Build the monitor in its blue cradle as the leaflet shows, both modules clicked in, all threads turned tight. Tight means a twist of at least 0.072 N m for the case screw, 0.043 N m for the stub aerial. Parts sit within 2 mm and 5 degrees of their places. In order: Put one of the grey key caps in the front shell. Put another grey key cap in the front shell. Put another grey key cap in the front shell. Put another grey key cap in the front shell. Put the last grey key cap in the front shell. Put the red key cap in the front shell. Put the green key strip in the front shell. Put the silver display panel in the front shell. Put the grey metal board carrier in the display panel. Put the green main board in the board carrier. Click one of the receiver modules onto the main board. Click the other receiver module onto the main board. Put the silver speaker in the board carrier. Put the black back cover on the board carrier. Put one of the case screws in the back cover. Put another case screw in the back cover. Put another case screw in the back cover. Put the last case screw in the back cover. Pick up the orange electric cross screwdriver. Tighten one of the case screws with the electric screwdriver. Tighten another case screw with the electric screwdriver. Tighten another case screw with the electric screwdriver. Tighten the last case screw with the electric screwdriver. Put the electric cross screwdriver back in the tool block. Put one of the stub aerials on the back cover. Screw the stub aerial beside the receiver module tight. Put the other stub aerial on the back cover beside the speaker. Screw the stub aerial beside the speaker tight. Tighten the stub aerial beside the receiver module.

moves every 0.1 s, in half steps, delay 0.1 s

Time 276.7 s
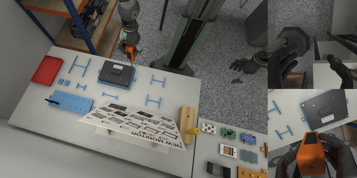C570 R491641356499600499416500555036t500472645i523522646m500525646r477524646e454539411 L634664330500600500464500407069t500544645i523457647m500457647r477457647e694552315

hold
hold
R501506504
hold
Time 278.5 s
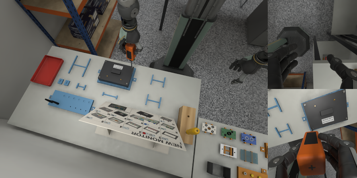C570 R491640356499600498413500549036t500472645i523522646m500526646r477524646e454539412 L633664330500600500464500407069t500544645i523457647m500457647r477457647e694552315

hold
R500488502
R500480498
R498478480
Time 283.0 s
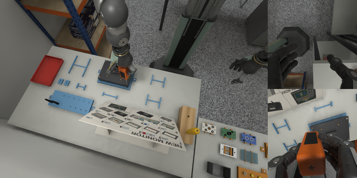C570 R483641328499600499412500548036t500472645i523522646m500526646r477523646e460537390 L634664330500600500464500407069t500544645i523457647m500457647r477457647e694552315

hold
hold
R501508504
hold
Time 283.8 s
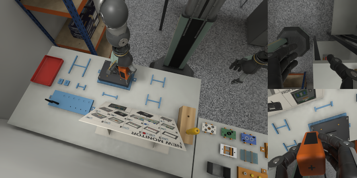C570 R483641328499600499412500548036t500472645i523522646m500526646r477523646e460537390 L634664330500600500464500407069t500544645i523457647m500457647r477457647e694552315

hold
R501508504
hold
hold
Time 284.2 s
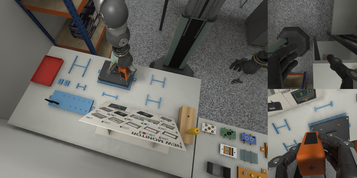C570 R483641328499600499412500548036t500472645i523522646m500526646r477523646e460537390 L634664330500600500464500407069t500544645i523457647m500457647r477457647e694552315

hold
hold
hold
hold
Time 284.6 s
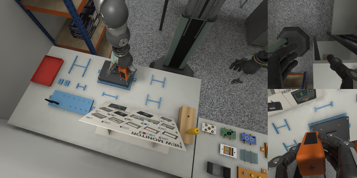C570 R483641328499600499412500547036t500472645i523521646m500526646r477524646e460537390 L634664330500600500464500407069t500544645i523457647m500457647r477457647e694552315

hold
hold
hold
hold
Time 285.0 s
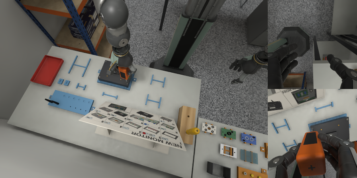C570 R483641328499600499411500546036t500472645i523521646m500526646r477524646e460537390 L634664330500600500464500407069t500544645i523457647m500457647r477457647e694552315

R499502506
R499500504
R501498504500498500500
R501498504500492500500
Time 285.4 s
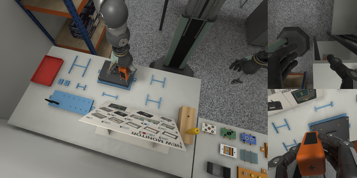C570 R483641328499600500411500546036t500472645i523521646m500526646r477524646e460537390 L633664330500600500464500407069t500544645i523457647m500457647r477457647e694552315

R501498504500492500500
R500496502500492500500
R500492502
R502486502
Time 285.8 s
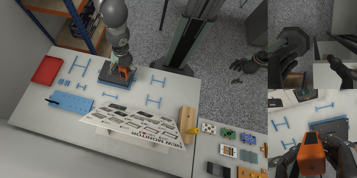C570 R483641328500600500408500540036t500472645i523522646m500526646r477524647e460537390 L633664330500600500464500407069t500544645i523457647m500457647r477457647e694552315

hold
hold
Rr500483494
R500496502
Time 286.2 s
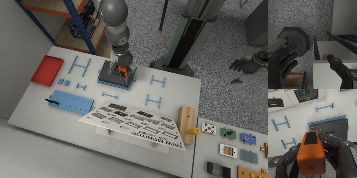C570 R483640328499600500409500540036t500472645i523522646m500526646r477523646e460537390 L633664330500600500464500407069t500544645i523457647m500457647r477457647e694552315

R500494502
R502488502
R506480499
R527478486500498500500
R555480471e525486449
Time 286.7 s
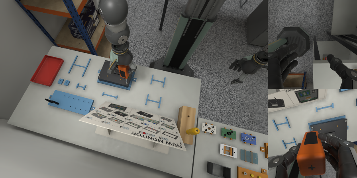C570 R485637327500600500408500540036t500472645i523522646m500526646r477523646e460535389 L633664330500600500464500407069t500544645i523457647m500457647r477457647e694552315

R578484456500496500500
R590488447
R594492446500496500500
R596490443498494500500
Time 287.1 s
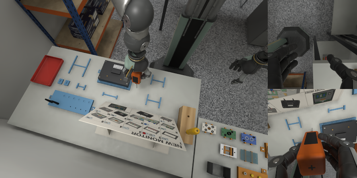C570 R506635313499600500407500537036t500472645i523522646m500525646r477523646e469534373 L633664329500600500464500407069t500544645i523457647m500457647r477457647e694552315

R592490446
R594490446500496498500
R592492446500496498500e578500427
R590492447500496500500e581498432
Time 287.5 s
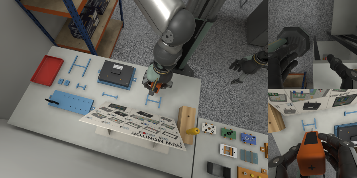C570 R526634301500600500406500534036t500472645i523522646m500525646r477523646e483534358 L633664330500600500464500407069t500544645i523457647m500457647r477457647e694552315

R592492446500496500500e584500438
R591492449498496500500e592504442
R593492448498496500500e601492446
R592492446498496500500e606488453
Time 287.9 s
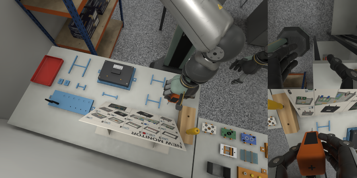C570 R547633288499600500405499531036t500472645i523522646m500525646r477523646e503533345 L634664330500600500464500407069t500544645i523457647m500457647r477457647e694552315

R590490445498496500500
R585490450500496498500
R573496459500496498500
R551502472
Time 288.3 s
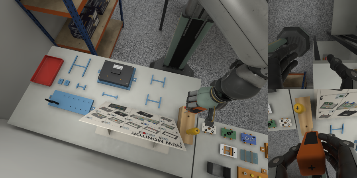C570 R564632277500600500404500528036t500472645i523522646m500525646r477523646e526534338 L634664329500600500464500407069t500544645i523457647m500457647r477457647e694552315

R526500486498498500500
hold
hold
hold
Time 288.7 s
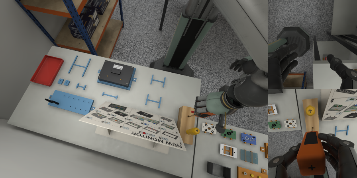C570 R566633276500600499404500528036t500472645i523522646m500525646r477523646e531535337 L634664330500600500464500407069t500544645i523457647m500457647r477457647e694552315

hold
hold
R499496506
R497496507
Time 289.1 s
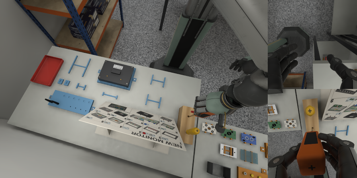C570 R567633276500600499404500528036t500472645i523522646m500525646r477523646e531535337 L634664330500600500464500407069t500544645i523457647m500457647r477457647e694552315

R495496505
hold
R497496505
hold
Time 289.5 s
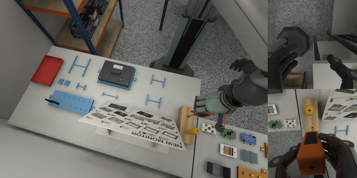C570 R566633276500600499404500528036t500472645i523522646m500525646r477523646e530535337 L634664330500600500464500407069t500544645i523457647m500457647r477457647e694552315

R499502504
R499514504
R497520507
R497520507
R499512504
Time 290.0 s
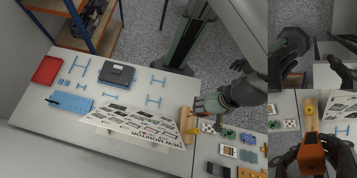C570 R566636276499600499404500528036t500472645i523522646m500525646r477523646e531538337 L634664330500600500464500407069t500544645i523457647m500457647r477457647e694552315

hold
R499496504
hold
hold
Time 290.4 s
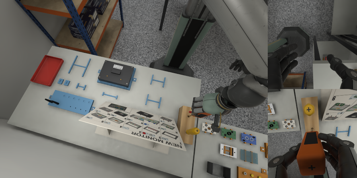C570 R566638276500600499404500528036t500472645i523522646m500525646r477523646e531538337 L634664330500600500464500407069t500544645i523457647m500457647r477457647e694552315

hold
hold
hold
R497496505
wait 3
R498518502
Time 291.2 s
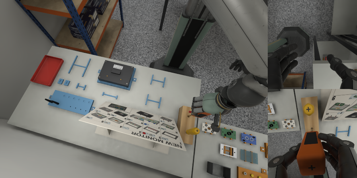C570 R566638276500600499404500528036t500472645i523522646m500525646r477523646e531538337 L634664330500600500464500407069t500544645i523457647m500457647r477457647e694552315

R498538502
R499550506
R499548504
R499534504
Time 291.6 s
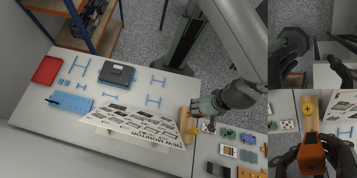C570 R566647276500600500404500528036t500472645i523522646m500525646r477523646e533545337 L634664330500600500464500407069t500544645i523457647m500457647r477457647e694552315

R497518505
R499506504
hold
hold
